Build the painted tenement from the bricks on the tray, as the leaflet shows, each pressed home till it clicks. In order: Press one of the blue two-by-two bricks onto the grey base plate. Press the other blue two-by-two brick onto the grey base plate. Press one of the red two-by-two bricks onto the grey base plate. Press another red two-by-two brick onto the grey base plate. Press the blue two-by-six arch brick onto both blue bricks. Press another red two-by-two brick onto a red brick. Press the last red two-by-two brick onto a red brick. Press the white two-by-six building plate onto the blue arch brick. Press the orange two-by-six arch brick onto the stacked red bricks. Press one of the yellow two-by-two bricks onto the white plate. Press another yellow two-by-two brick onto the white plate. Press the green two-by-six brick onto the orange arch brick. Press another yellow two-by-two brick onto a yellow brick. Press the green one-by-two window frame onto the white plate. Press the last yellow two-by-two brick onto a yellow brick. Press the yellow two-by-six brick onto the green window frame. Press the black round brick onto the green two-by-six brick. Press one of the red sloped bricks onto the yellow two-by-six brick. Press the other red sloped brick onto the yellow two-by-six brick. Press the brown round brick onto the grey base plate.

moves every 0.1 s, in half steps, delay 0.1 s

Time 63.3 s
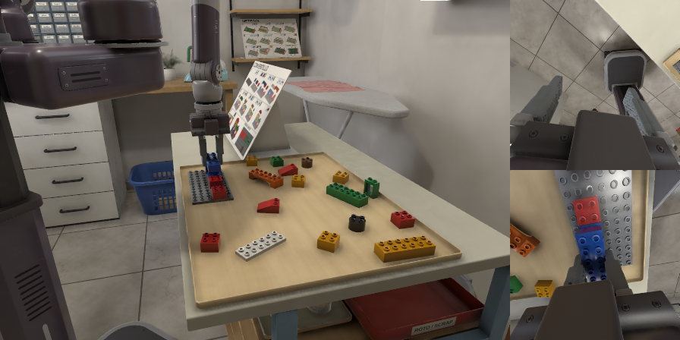C521 R471577463500600500402500478030e470450463 L398512534500600500567500426094e381407487

hold
hold
hold
R499506497502500501500
R498510496
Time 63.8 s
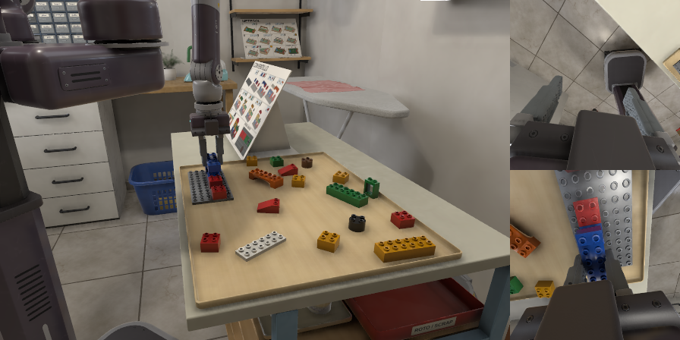C521 R471577463500600500402500478030e470450462 L398512534500600500567500426094e381407487

R497508493
R499502494
R502502497
R503500502
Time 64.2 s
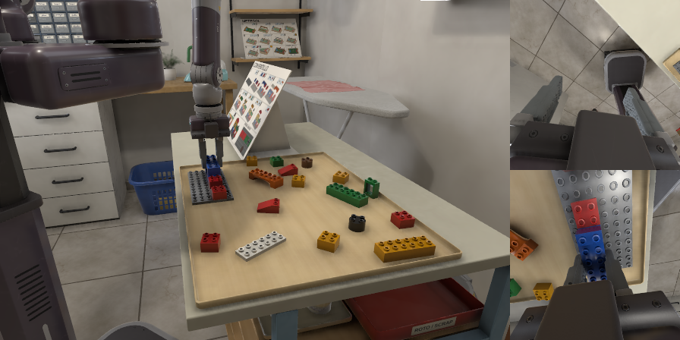C521 R471579463500600500402500478030e471451463 L398512534500600500567500426094e381407487

R500500504
R495500504
R494500498
R494500494
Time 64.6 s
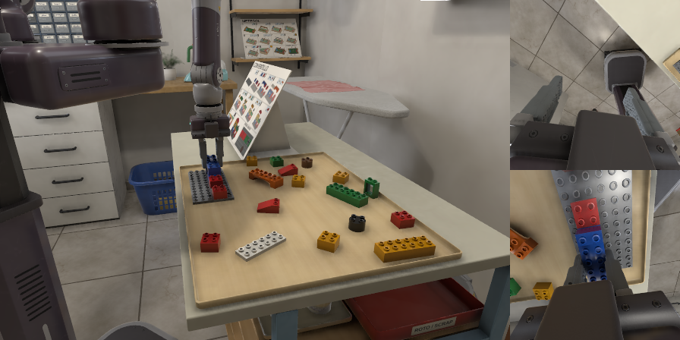C521 R470579463500600500402500478030e470451463 L398512534500600500567500426094e381407487

R500500493
R504502493
R503506495
R501512498
